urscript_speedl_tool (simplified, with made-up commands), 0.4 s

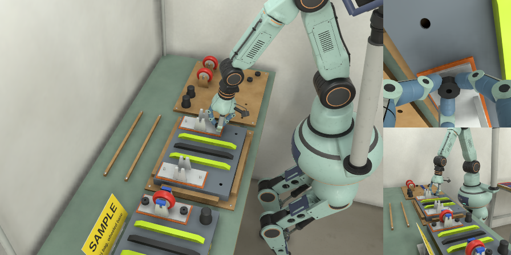R 113 1020 1121, -11 99 6, -91 -8 -41, 19, tips 0 -15 145, 15 10 145, -16 10 146. Base. Camera 1074, 1 68 73, 100 -1 0

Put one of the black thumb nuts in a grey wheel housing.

speedl(in_tool([0.004, -0.001, 0.000, -0.02, 0.00, 2.16]), a=5)
rq_move(248)
set_thumb([0.000, -0.001, 0.003])
set_index([-0.003, -0.003, 0.000])
set_middle([0.002, -0.002, -0.004])
set_base([0.000, 0.000, 0.000])
